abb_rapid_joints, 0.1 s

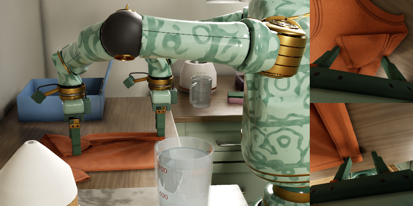R joints 91 2 -91 102 116 -113 121, 378 58 21, 1 -3 -100, 29 -96 3, 52. L joints 113 29 -119 83 126 -81 99, 573 191 19, -1 1 -100, 45 -89 -1, 107. Torso joints 251. Base. Camera 129 1166 460, 22 -93 -31, -97 -23 0
T_ROB_R: MoveAbsJ [90.9,2.1,-91.1,102.4,116.3,-113.3,120.8], vmax, fine, tool0;
T_ROB_R: g_MoveTo 52.4;
T_ROB_L: MoveAbsJ [112.5,29.2,-119.2,82.8,126.5,-81.2,98.8], vmax, fine, tool0;
T_ROB_L: g_MoveTo 106.9;
Set_torso [251.0];
Set_base [0.0,0.0,0.0];

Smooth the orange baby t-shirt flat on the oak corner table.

T_ROB_R: MoveAbsJ [92.0,2.6,-90.3,103.0,117.4,-112.7,121.6], vmax, fine, tool0;
T_ROB_L: MoveAbsJ [113.8,29.9,-119.0,83.9,127.0,-81.7,99.4], vmax, fine, tool0;
T_ROB_L: g_MoveTo 104.9;
Set_base [0.1,0.0,0.0];
